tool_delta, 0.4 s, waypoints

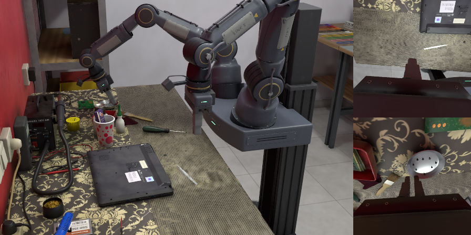R -279 703 1755, 42 90 10, -24 1 97, 10. L 61 514 1067, 0 100 -1, -24 1 97, 0. Base. Camera 747, 0 41 91, 100 -1 0

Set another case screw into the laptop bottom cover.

R493533508500501500501 L500500500500500500500 B500500500
